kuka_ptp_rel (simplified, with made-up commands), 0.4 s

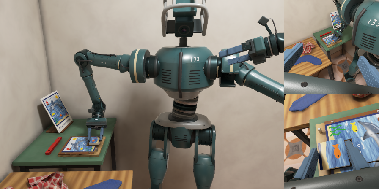R joints -1 101 -98 113 -98 -57 -16, 155 -454 867, 74 20 -64, 26 -97 0, 55. L joints 52 51 -6 114 -39 91 -49, 309 179 1329, -23 -92 -32, -89 33 -32, 110. Torso joints 479. Base. Camera 1142 101 1425, -93 -26 -27, -27 96 -3

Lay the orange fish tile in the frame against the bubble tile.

R: PTP_REL {A1 0.62, A2 3.41, A3 3.31, A4 3.78, A5 3.92, A6 11.20, A7 -1.57}
R: GRIP(46.1)
L: PTP_REL {A1 0.08, A2 -0.02, A3 -0.06, A4 0.06, A5 -0.02, A6 -0.05, A7 0.08}
